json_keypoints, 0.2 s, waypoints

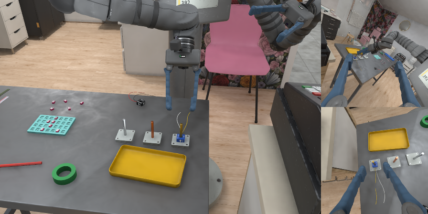R 507 -229 108, 54 -24 -81, -45 -89 -4, 51. L 392 109 276, 17 -98 -7, -91 -19 37, 124. Camera 1146 -510 577, -78 27 -56, 33 95 -1
{"right": {"points": [442.5, -200.5, 204.9, 523.2, -197.6, 109.2, 490.8, -261.1, 106.6]}, "left": {"points": [371.1, 226.5, 284.9, 326.3, 95.2, 302.8, 457.6, 122.2, 250.1]}}

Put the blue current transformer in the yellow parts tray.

{"right": {"points": [438.7, -185.6, 188.0, 518.8, -188.4, 91.9, 484.8, -251.0, 91.7]}, "left": {"points": [370.9, 226.7, 284.8, 326.2, 95.3, 302.8, 457.5, 122.3, 250.2]}}
